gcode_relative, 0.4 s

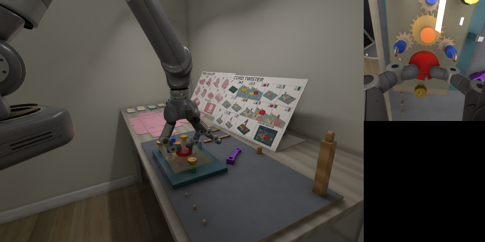R 410 -234 84, 0 0 -100, 84 -54 0, 17, tips 0 -22 158, 30 122 159, 0 19 160, -30 121 160. Base. Camera -63 -547 374, 79 52 -32, 53 -85 -8

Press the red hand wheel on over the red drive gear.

G91 G1 X0.6 Y0.4 Z-9.2 A0.0 B0.0 C0.0 S18.3
M100 (ring) 0.0 -1.8 1.7
